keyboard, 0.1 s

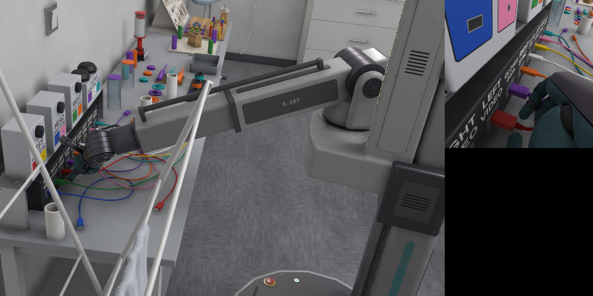R -358 841 1288, -50 87 0, 6 3 100, 4, tips 18 30 105, 18 65 105, 7 34 81, -9 31 76, -18 32 68. Base. Camera 874, 5 48 88, 99 -10 0

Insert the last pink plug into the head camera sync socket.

> d7 r7 w1 e1 z2 little 0 0 1
